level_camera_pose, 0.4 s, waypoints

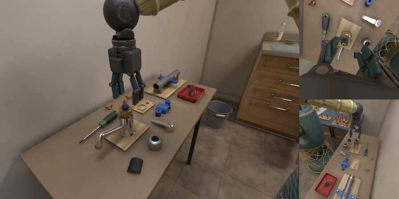R -70 231 415, -1 100 1, 88 1 -47, 65. Camera 1199, 0 52 86, 100 0 0
R482558354499600501588501453065

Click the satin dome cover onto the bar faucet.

R497563345499600501594500534065
